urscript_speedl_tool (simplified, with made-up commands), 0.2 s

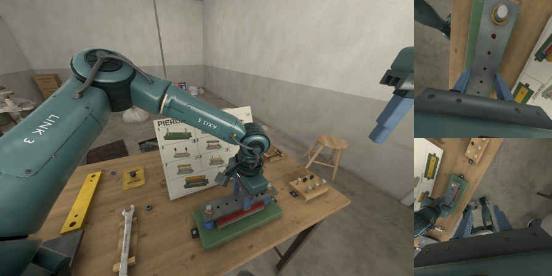R 308 114 183, 0 100 0, 91 0 -41, 46. L 104 374 260, 1 100 0, -37 1 93, 50. Base. Camera 473, 0 53 85, 100 0 0

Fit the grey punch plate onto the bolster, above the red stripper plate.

right: speedl(in_tool([0.000, 0.000, 0.000, 0.00, 0.00, 0.00]), a=5)
right: rq_move(149)
left: speedl(in_tool([-0.001, 0.000, 0.021, 0.00, 0.00, 0.00]), a=5)
left: rq_move(163)
set_base([0.000, 0.000, 0.00])
